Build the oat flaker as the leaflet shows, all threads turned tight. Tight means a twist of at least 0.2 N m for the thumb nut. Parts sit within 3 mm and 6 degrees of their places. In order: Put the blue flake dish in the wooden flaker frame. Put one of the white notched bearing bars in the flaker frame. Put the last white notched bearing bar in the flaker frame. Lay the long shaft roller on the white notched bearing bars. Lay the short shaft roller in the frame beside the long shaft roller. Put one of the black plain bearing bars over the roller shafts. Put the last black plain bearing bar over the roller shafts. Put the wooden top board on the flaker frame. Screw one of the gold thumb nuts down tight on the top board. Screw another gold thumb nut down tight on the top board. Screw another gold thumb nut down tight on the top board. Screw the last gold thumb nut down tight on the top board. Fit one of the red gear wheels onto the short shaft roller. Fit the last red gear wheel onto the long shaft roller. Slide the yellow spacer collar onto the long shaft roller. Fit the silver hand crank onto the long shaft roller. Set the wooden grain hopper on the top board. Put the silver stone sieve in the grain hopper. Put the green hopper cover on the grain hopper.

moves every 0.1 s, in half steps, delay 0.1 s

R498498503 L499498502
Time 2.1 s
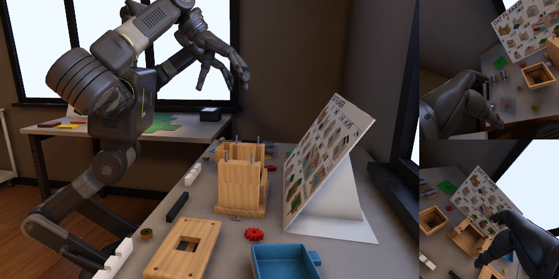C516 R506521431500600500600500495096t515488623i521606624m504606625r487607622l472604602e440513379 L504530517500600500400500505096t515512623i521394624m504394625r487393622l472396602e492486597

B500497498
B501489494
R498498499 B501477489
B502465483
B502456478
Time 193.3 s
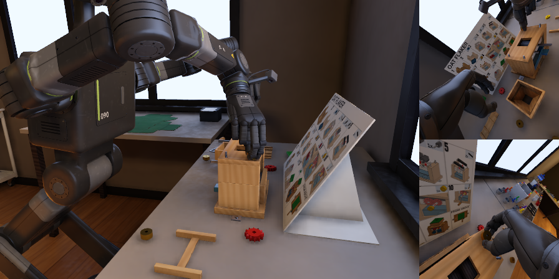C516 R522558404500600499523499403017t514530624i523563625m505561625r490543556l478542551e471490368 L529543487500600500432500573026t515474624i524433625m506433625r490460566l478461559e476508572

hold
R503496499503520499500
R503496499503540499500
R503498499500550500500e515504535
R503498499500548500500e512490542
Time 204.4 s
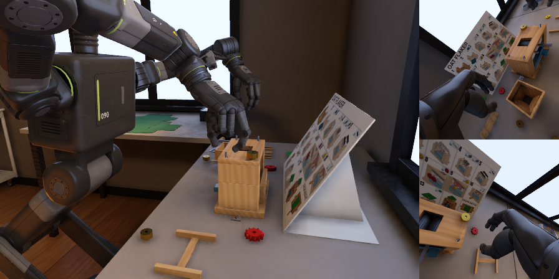C516 R504550392500600500592500461040t516519624i524574625m506575625r490540566l478539559e440483335 L529543487500600500432500573026t515474624i524433625m506433625r490460566l478461559e476509572

R442530479500410500500e392560420
R438534481500410500500e391568432
R438536484500412500500e397566446
R438538484501414498500e407564462
R439542487500418500500e423558474
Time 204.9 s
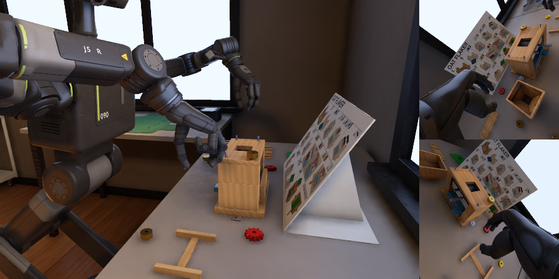C516 R489559387500600500593500538040t516519624i524574625m506575625r490540566l478539559e414500319 L529543487500600500432500573026t515474624i524433625m506433625r490460566l478461559e476508572

R439544487500420500500e435554482
R436550487500418500500e449558486
R433554485500418500500e460556492 Le502502501
R429562483500424500500
R429568483500436500500
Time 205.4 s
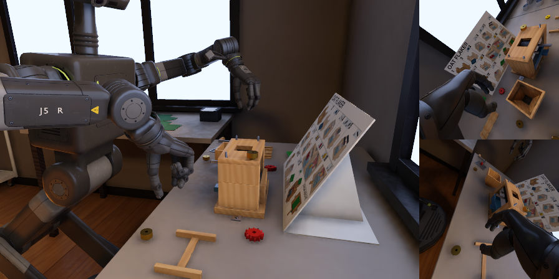C516 R472573383500600501546499589040t516519624i524574625m506575625r490540566l478539559e401514316 L529543487500600500432500573026t515474624i524433625m506433625r490460566l478461559e476509572

R435564484500454500500
R453548487498476499500
R472528491
R488512496500498500500
hold
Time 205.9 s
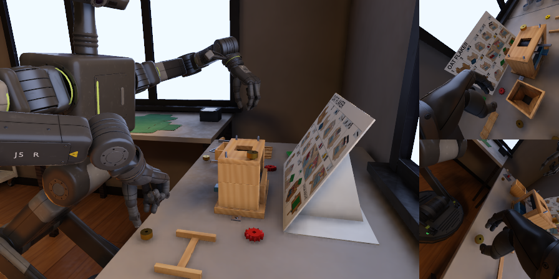C516 R461583380500600501526499596040t516519624i524574625m506575625r490540566l478539559e394518316 L529543487500600500432500573026t515474624i524433625m506433625r490460566l478461559e476509572

hold
R500498500
hold
hold
R502498501
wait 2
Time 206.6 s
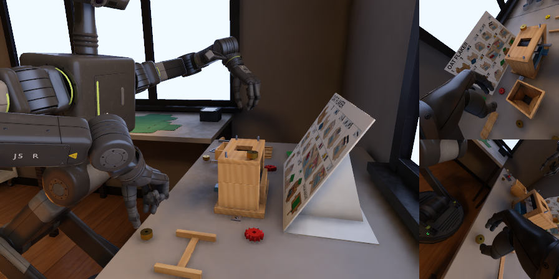C516 R461583380500600501526499596040t516519624i524574625m506575625r490540566l478539559e395518316 L529543487500600500432500573026t515474624i524433625m506433625r490460566l478461559e476509572

hold
R502508501t500502500i500499500m500499500
R502520501498498499500t500507499i500497500m500497500r500500499l501500499
R502530501t500502500i500499500m500499500r501500500l501500500
R503534499t499499500r500500501
R500532500r500500501l500500501
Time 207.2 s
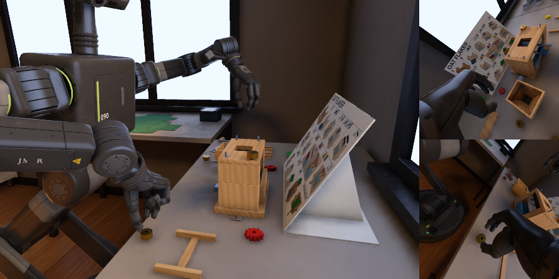C516 R462588380500600500525500597035t516523624i524572625m506573625r490540566l479539559e397518316 L529543487500600500432500573026t515474624i524433625m506433625r490460566l478461559e476509572

R500530500
R500522500
R500516500
R500508500
hold
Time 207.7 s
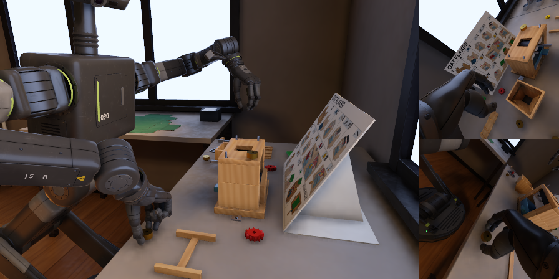C516 R462595380500600500525500597038t515520624i524573625m506573625r490540566l479539560e399519316 L529543487500600500432500573026t515474624i524433625m506433625r490460566l478461559e476509572

hold
Rt500503500i500497500m500498500 Lt500503500i500496500m500497500
Rt500505500i500495500m500495500 Lt500505500i500494500m500494500
Ri500495500
Rt500505500i500495500m500495500
Rt500504500i500495500m500495500
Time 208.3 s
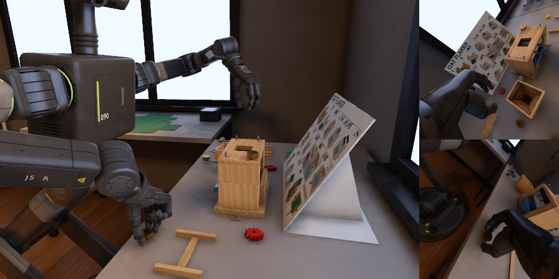C516 R462595380501600500525500597029t515524624i524568625m506569625r490540566l479539560e399519316 L529543487500600500432500573036t515478624i524428625m507428625r490460566l478461559e476509572

Rt500504500i500495500m500495500
Rt500504500i500495500m500495500
Rt500502500i500499500m500495500
Rt500500499m500495500
Rt500502500i499498500m500499500
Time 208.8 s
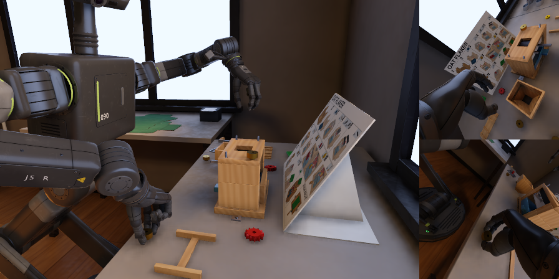C516 R462595380501600500525500597021t515527625i524564626m506562625r490540566l479539560e399519316 L529543487500600500432500573036t515479624i524427625m507427625r490460566l478461559e476509572

Rt501509498i499494499m500498499r500500499l500500499
Rt501516497i499493498m500496498r500500497l500500497
R500498500t501516496i499493498l501500497 L497500501
R499490502m499495497r500500497 L488504506500510500500
R502478501t502514496i499492497r500500497l501501498 L474510513500520500500
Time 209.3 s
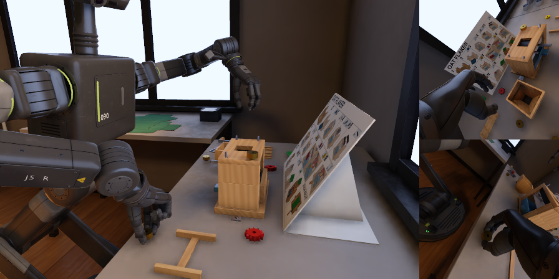C516 R462595380500600500525500597019t514529625i524563626m507562625r490540564l479539557e399519316 L529543487500600500432500574036t515479624i524427625m507427625r490460566l478461559e475509573

R508456506499496502500m499494497l501500498 L449528528500534500500
R520434509499486502500t502514496r500500497l500500498e524478500 L427548539500544500500
R538416519500466500500t502515496i498491498m500494498r500500497l500500498e564464503 L412564546500546500500
R558406525500444500500t502517495i498490497m500493498l500500498 L407574547499544502500
R568408532499424502500r500501497l500501498 L412584543499540502500
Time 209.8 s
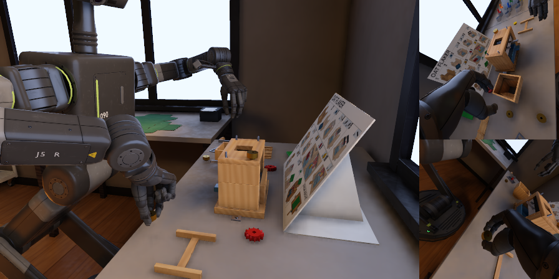C516 R468580383500600500509500600018t514529624i524563626m506561625r490540560l479540554e411513316 L512554495501600500460500592036t515479624i524427625m507427625r490460566l478461559e458517582

R573408536500410500500l500501498 L421590537499538502500
R575412540500404500500e658454563 L433598527500534500500
R572420543500404500500e650458579 L451596515500526500500
R571426545500404500500r499501499l500501499e639462594 L471578507500518500500
R569432545499402502500e627468608 L486554503502510501500
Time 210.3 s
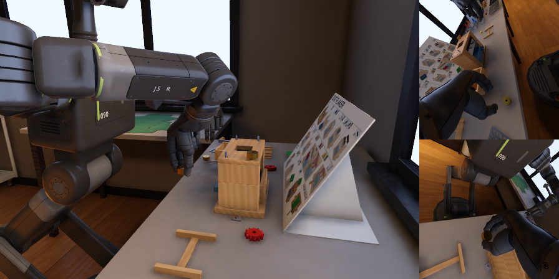C516 R486557393501600500434500575018t514529624i524563626m506561625r490541557l479541552e449502333 L495578502500600500488500599036t515479624i524427625m507427625r490460566l478461559e446520586

R567440544497402501500e612470616 L494526498
R561454545498402499500r500502499e597478620 L497508498500500500500
R555474540498406499500e574478614
R547494535498414499500e550458610 Le500500500
R536516525497432501500e533466589
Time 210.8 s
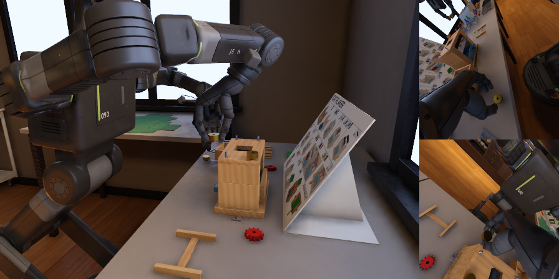C516 R503546405500600500400500499018t514529624i524563626m506561625r490543556l478542551e471494363 L494584503500600500491500600036t515479624i524427625m507427625r490460566l478461559e447520585

R526528515498454499500e521486558
R514530507500476500500e514506529
R506522502e506508512
R501512498
hold
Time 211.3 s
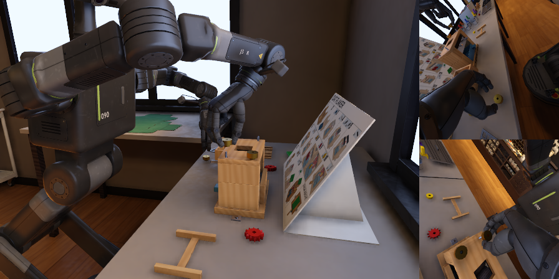C516 R508552408499600500404499471018t514529624i524563626m506561625r490543556l478542551e474494371 L494584502500600500491500600036t515479624i524427625m507427625r490460566l478461559e447520585

R497498498501500498500
hold
hold
R497502498
R494506498
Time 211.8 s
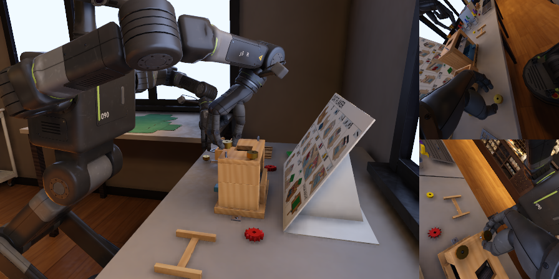C516 R508552408500600500404500471018t514529624i524563626m506561625r490543556l478542551e474494371 L494584502500600500491500600036t515479624i524427625m507427625r490460566l478461559e447520585

R494514498
R495516497
R497516498
R497514498
hold
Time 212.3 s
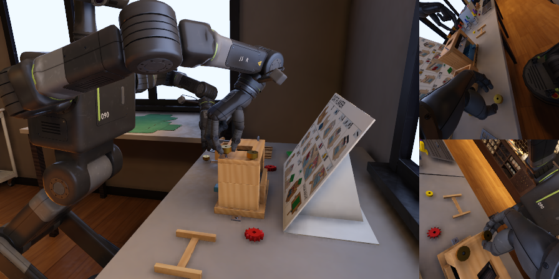C516 R507556408500600500404500471018t514529624i524563626m506561625r490543556l478542551e474496370 L494584502500600500491500600036t515479624i524427625m507427625r490460566l478461559e447520585

hold
R498498499
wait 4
R497498498
hold
hold
R497498498500524500500
R497500498501550498500e496500485
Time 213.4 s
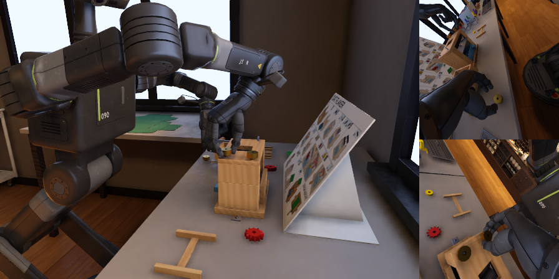C516 R507557408500600500403500476018t514529624i524562625m506561625r490543556l478542551e474497369 L494584502500600500491500600036t515479624i524427625m507427625r490460566l478461559e447520585

R498500499501580498500
R498498499501600498500e478500451
R499500497500614500500
R499500497500616500500
R499500497501616498500t504517495i498490497m500494497
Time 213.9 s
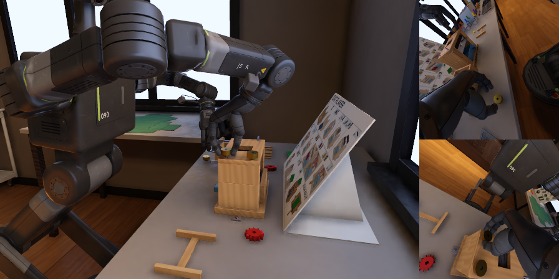C516 R508557408500600499420501559018t513529624i524562625m506561625r490543556l478542551e467497355 L494584502500600500491500600036t515479624i524427625m507427625r490460566l478461559e447520585

R499500497501614498500e433514410
R499500497503616499500
R501500496503616499500
R499500497501614498500e425456450
R499500497499610497500
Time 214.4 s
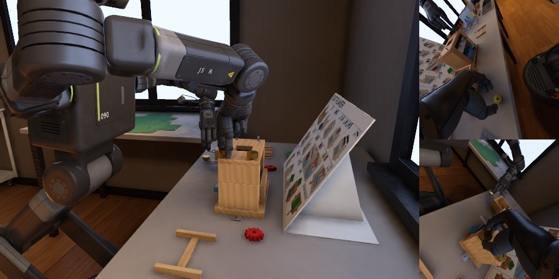C516 R508557408499600500509500600018t514529624i524563626m506561625r490543556l478542551e450495337 L494584502500600500491500600036t515479624i524427625m507427625r490460566l478461559e447520585

R498498496499598497500e447416500
R499500497501588498500
R499500497501578498500e476380563
R499498497501562498500
R499498497500546500500e492408582
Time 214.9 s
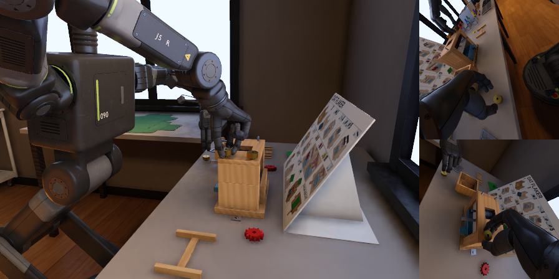C516 R508557408501600500574500567018t515529624i524563626m506561625r490543556l478542551e441469346 L494584502500600500491500600036t515479624i524427625m507427625r490460566l478461559e447520585

R499500497500540500500e496444558
R498500496500538500500e499468536
R498500496500536500500e501484520
R499500497500538500500e505498506
R498500496500554500500e513524485
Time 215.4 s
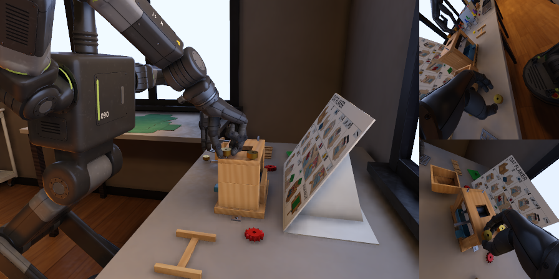C516 R508557408500600500592500539018t515529624i524563626m506561625r490543556l478542551e440461354 L494584502500600500491500600036t515479624i524427625m507427625r490460566l478461559e447520585

R498500496500578500500e529546472
R499500497500596500500i498488496e550556484
R498500496500608500500e563536524
R498500496500614500500
R498500496500618500500e562488594
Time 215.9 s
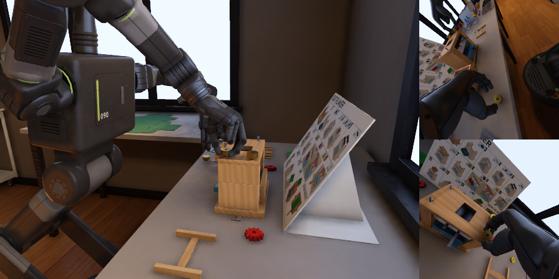C516 R507557407500600500591500459018t515529624i524563626m506560624r490543556l478542551e452470357 L494584502500600500491500600036t515479624i524427625m507427625r490460566l478461559e447520585

R499500497501618498500e560504585
R497500498501616498500e566544553
R498500496500616500500
R498500496502616501500
R497500498500612500500e533520554
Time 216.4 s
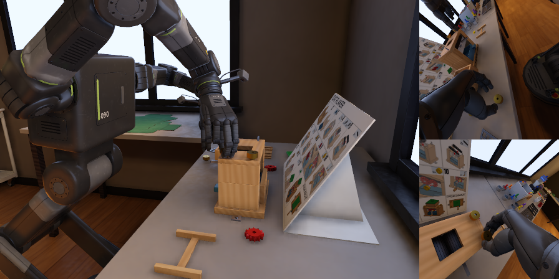C516 R507557407501600500511500401018t514528624i524562625m506560624r490543556l478542551e466476373 L494584502500600500491500600036t515479624i524427625m507427625r490460566l478461559e447520585

R498498499500604500500i498490497m500496499
R497500498502594501500e515504542
R497500498502582501500e497468568
R497500498500570500500e487450593
R498498499501546498500e489464572
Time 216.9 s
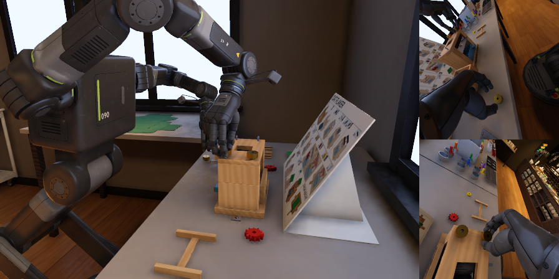C516 R507558408500600499436500423018t514528624i524561625m506560625r490543556l478542551e468473388 L494584502500600500491500600036t515479624i524427625m507427625r490460566l478461559e447520585

R499498497501520498500
hold
hold
hold
R499494497500492500500t502511497i499494498m500497499
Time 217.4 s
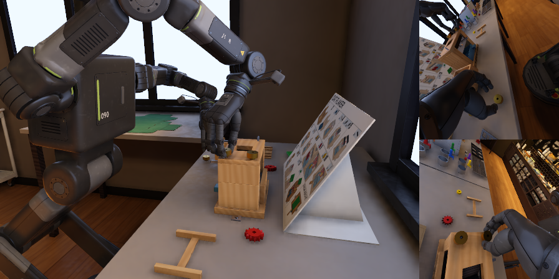C516 R507557408500600500429500430018t514528624i524562626m506560625r490543556l478542551e467471392 L494584502500600500491500600036t515479624i524427625m507427625r490460566l478461559e447520585

R502488497500480500500t500502500i500499500m500499500e497498493
R502488497500458500500t500499500i500501500m500501500e498502474
R501490496500436500500t500498500i500501500m500501500e499508453
R499494497501410498500t500498499i500501499m500502499e492502448
R498498499500394500500t500498499i500502499m500502499e487500442
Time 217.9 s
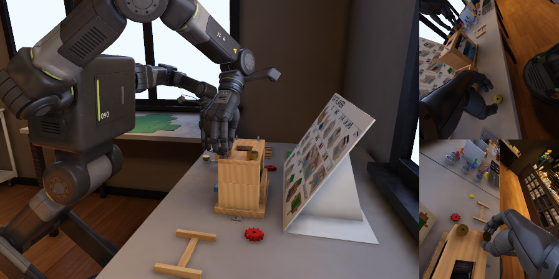C516 R507556407500600500467500406023t514525625i524564626m506563626r490543556l478542551e466472384 L494584502500600500491500600036t515479624i524427625m507427625r490460566l478461559e447520585

R497498501500384500500t500496500i500506500m500506500r500498502l500499502e485510427
R498500499500382500500i500505500r500499504l500499503e481518411
R499500497501382498500t501500500r500498507l501498506e474524404
R499498497499384497500l500499504
R498498499499382497500r500500504l500500503
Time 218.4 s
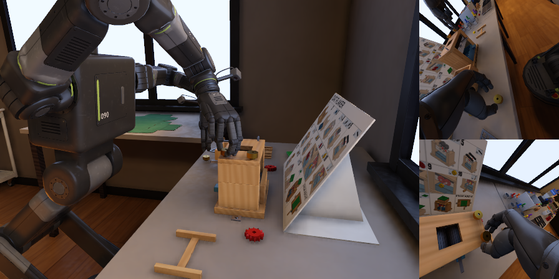C516 R507556408500600500566500424031t515523624i524569625m506569626r490541562l478540556e460475361 L494584502500600500491500600036t515479624i524427625m507427625r490460566l478461559e447520585

R498498499500384500500r500500502l500500502
R498498499500384500500t500501500r500500502e435530404
R499498497500386500500
R499500497500400500500r500500502l501500501
R501500496500412500500r500499501e456528450
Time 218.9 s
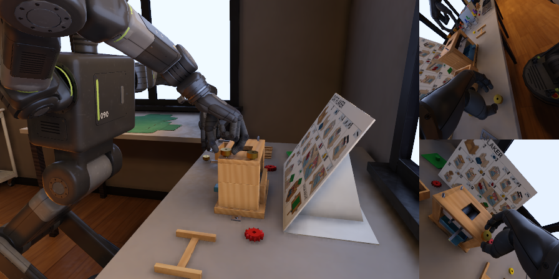C516 R507556408500600499599500514030t515525624i524569625m506569626r490541565l478540558e445483338 L494584502500600500491500600036t515479624i524427625m507427625r490460566l478461559e447520585

R501500498501422498500
R501498498501424498500l500499501
R499500497500426500500e492548473
R502498497500428500500e507578473
R501500496500422500500e518598478
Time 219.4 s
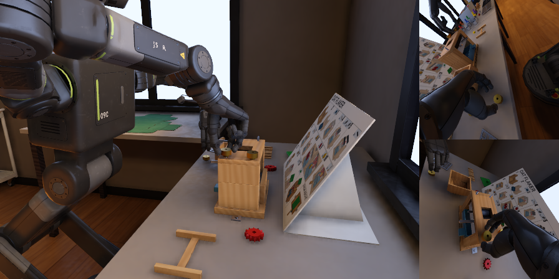C516 R507556408500600500569500572030t515525624i524569625m506569626r490540566l478539559e442494331 L494584502500600500491500600036t515479624i524427625m507427625r490460566l478461559e447520585

R501500496500414500500
R499500497500408500500
R499498502500398500500
R497500501500386500500e571530552
R499498502500380500500
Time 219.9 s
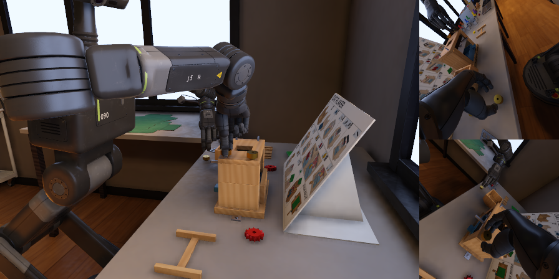C516 R507556407500600500490500600030t515525624i524569625m506569626r490540566l478539559e453510336 L494584502500600500491500600036t515479624i524427625m507427625r490460566l478461559e447520585

R500498500498382499500
R498502499498380499500e577504585
R498500499498380499500
R498496499498382499500e556476585
R498498499497380498500e543436588
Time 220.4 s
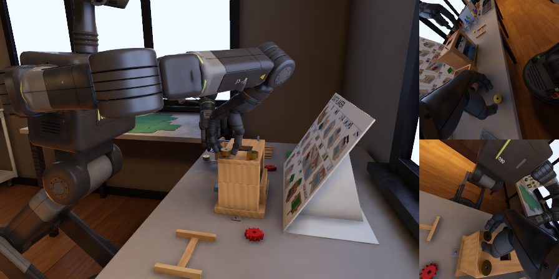C516 R507556408500600502408500540030t515525624i524569625m506569626r490540566l478539559e471510356 L494584502500600500491500600036t515479624i524427625m507427625r490460566l478461559e447520585

R499498497497382498500e529432578
R499500497497386498500e519444567
R498502496497404501500e509456547
R498500496497426501500
R498498496498458499500e500480514
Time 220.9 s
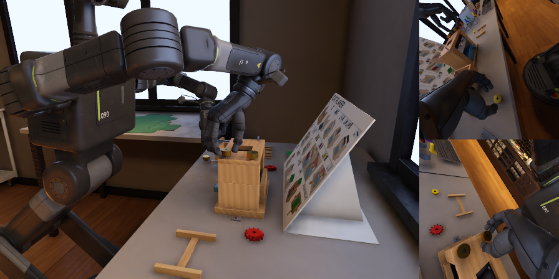C516 R508556408500600500412500453030t515525624i524569625m506569626r490540566l478539559e475497370 L494584502500600500491500600036t515479624i524427625m507427625r490460566l478461559e447520585

R498500499500484500500
hold
hold
hold
R499498502501506498500t500504500i500496500m500495500
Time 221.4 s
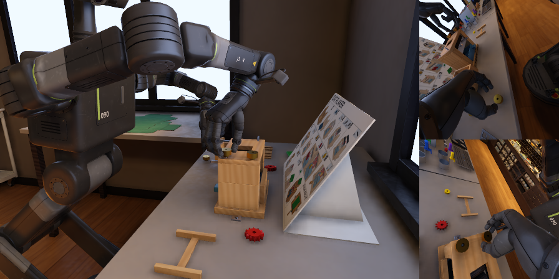C516 R508557408500600500415500447030t515525624i524569625m506569626r490540566l478539559e475496371 L494584502500600500491500600036t515479624i524427625m507427625r490460566l478461559e447520585

R499496502501514498500
R500496500500534500500i500495500m500494500
R499498497500556500500t500503500i500495500m500499499e496506488
R499500497501584498500t500503500i499500500m500499499
R498500499501604498500t500501500i500501500e485506458
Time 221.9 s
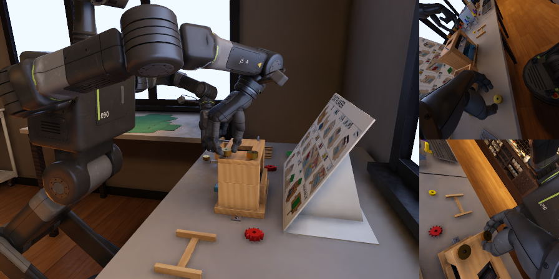C516 R508556408501600500401501484022t515529624i524565626m506566626r490540566l478539559e474498368 L494584502500600500491500600036t515479624i524427625m507427625r490460566l478461559e447520585

R498500499502616501500t500504499i499496499m500494499
R498498499502618501500t501509498i499492498m500492498r500500497l501501498e463498431
R498498496501618498500t502515496i499489497m500491497
R498498496501618498500t503515495r500500497l501501497e437506408
R497498498501616498500t503516495i498490497m499491497r500500497
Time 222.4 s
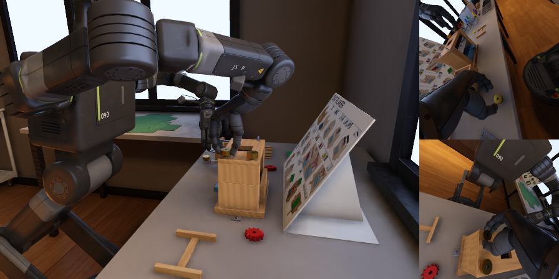C516 R508557408501600499436501577019t514530624i524564625m506563625r490540563l479540557e464498349 L494584502500600500491500600036t515479624i524427625m507427625r490460566l478461559e447520585

R497498498501616498500r500500497l500500498e423484425
R497498498501618498500r500500497l500500498
R497498498501616498500m500493497r500500497l500500498e423446457
R497498498501606498500
R496498499501596498500r500501498l500501498e449408511
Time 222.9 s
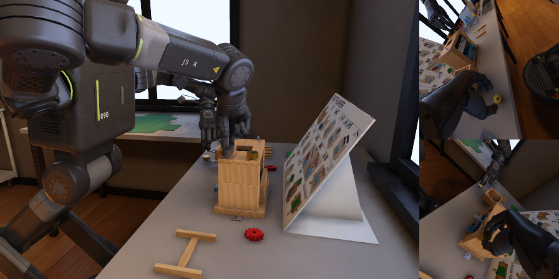C516 R508557408500600499532501595018t515530624i523564625m506562625r490540559l479540554e446489336 L494584502500600500491500600036t515479624i524427625m507427625r490460566l478461559e447520585

R497498501501582498500
R497498501501560498500e480400554
R497498501501544498500r500501499l500501498
R497498501500538500500e494422569
R497498501498536499500e495444557
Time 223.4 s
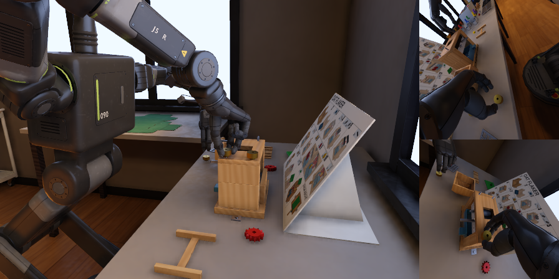C516 R508557408500600501576499565018t514530624i523563625m506562625r490541557l478542551e440466349 L494584502500600500491500600036t515479624i524427625m507427625r490460566l478461559e447520585

R497498501497536501500t503517495r499501499e497464539
R497498501500536500500e498478528
R497498501500542500500e502486518
R497498501498546499500e506504502
R499498502498548499500e514520487
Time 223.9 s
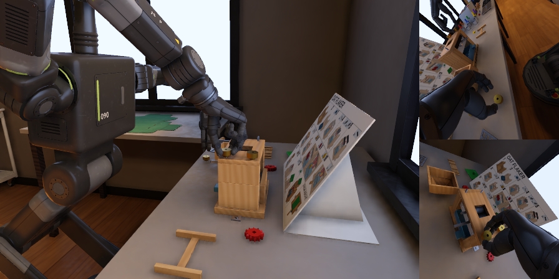C516 R507557408500600500594500534018t514530624i523563625m506562625r490542556l478542551e440461354 L494584502500600500491500600036t515479624i524427625m507427625r490460566l478461559e447520585

R500498500498550499500e520528482
R500498500500560500500e531532490
R500498500500584500500e551538506
R500498500498606499500
R502498501498616499500
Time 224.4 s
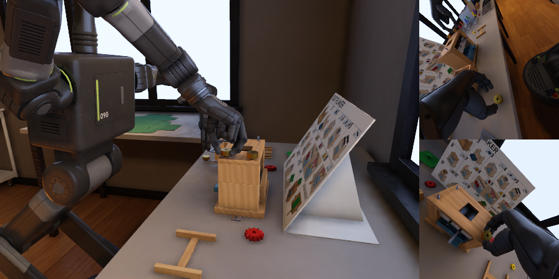C516 R507557408500600501595500470018t514530624i523563625m506562625r490542556l478542551e449468355 L494584502500600500491500600036t515479624i524427625m507427625r490460566l478461559e447520585

R501498503498618499500
R502498501498620499500e570534568
R502498501500618500500e568554549
R503498499501618503500
R501498498499618502500t506517495r500501499e542528558
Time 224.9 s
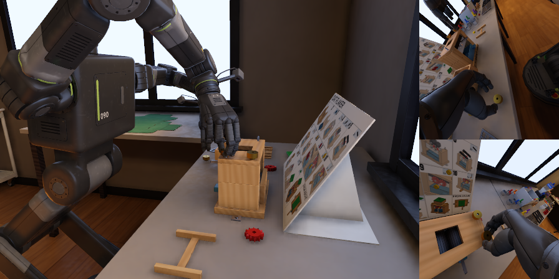C516 R507557408501600501521501402018t513530624i523563625m506562625r490542556l478542551e465475372 L494584502500600500491500600036t515479624i524427625m507427625r490460566l478461559e447520585

R501498498499618502500e532520556
R501498498500610500500
R501498498499592502500e508492555
R501498498499566502500e495468570
R503496499500534500500
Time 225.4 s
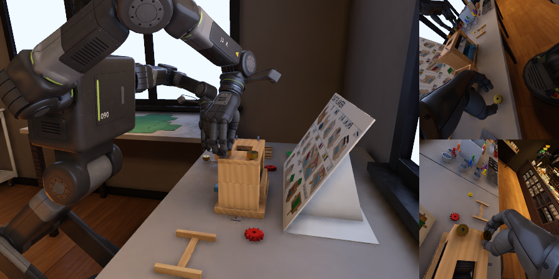C516 R507557408500600500439500420018t515530624i523563625m506562625r490543556l478542551e469474386 L494584502500600500491500600036t515479624i524427625m507427625r490460566l478461559e447520585

Re496490519
hold
hold
R502496497500490500500t503514496i499491498m500493498
R501494496500480500500t501506499i500496499m500497499e500502490
